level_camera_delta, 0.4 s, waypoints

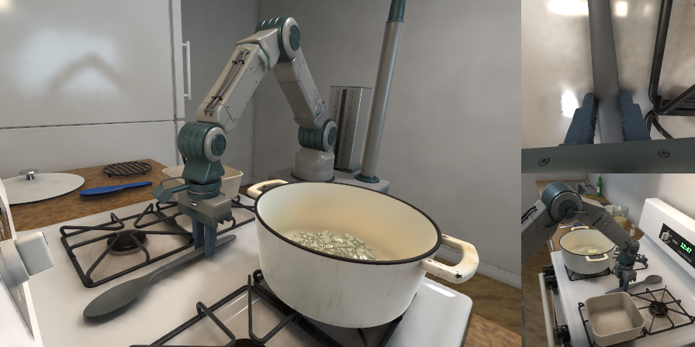R -102 320 483, 0 100 0, -79 0 61, 23. Camera 337, 1 30 95, 100 -5 0

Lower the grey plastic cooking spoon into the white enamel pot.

R520344501503503498477
